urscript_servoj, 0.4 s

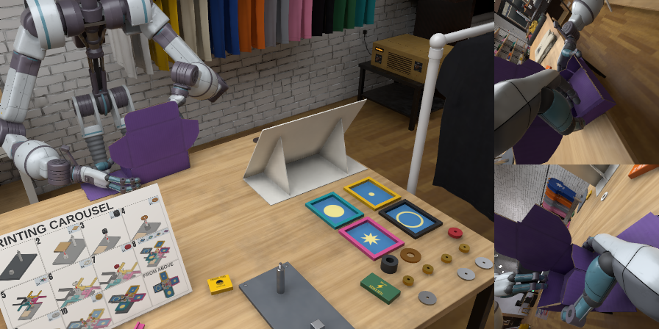R joints 20 32 -16 99 106 -39 22, 626 -104 42, -5 100 -1, 98 4 -20, 119, tips 21 -19 143, 29 146 142, 8 150 140. L joints 47 29 -30 114 57 -89 -47, 625 90 95, 28 12 -95, -4 99 11, 35, tips 21 -31 153, 30 -85 154, 6 -86 154. Torso joints 520. Base. Camera 2092 -443 907, -74 42 -52, 52 85 -4
servoj([0.3472, 0.5513, -0.2811, 1.7285, 1.8574, -0.6807, 0.3812]) # right
rq_move(0) # right
set_thumb([0.021, -0.019, 0.143]) # right
set_index([0.029, 0.146, 0.142]) # right
set_middle([0.008, 0.150, 0.140]) # right
servoj([0.8252, 0.5133, -0.5206, 1.9939, 0.9939, -1.5472, -0.8241]) # left
rq_move(181) # left
set_thumb([0.021, -0.031, 0.153]) # left
set_index([0.030, -0.085, 0.154]) # left
set_middle([0.006, -0.086, 0.154]) # left
set_torso([0.520])
set_base([0.000, 0.000, 0.0000])

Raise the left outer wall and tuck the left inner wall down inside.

servoj([0.3467, 0.5095, -0.2608, 1.6771, 1.9306, -0.7296, 0.3298]) # right
set_thumb([0.021, -0.018, 0.143]) # right
set_index([0.029, 0.144, 0.142]) # right
set_middle([0.001, 0.150, 0.140]) # right
servoj([0.9550, 0.4353, -0.6335, 1.9079, 0.9696, -1.7565, -0.6792]) # left
set_thumb([0.021, -0.030, 0.153]) # left
set_torso([0.519])
set_base([0.000, 0.000, -0.0001])
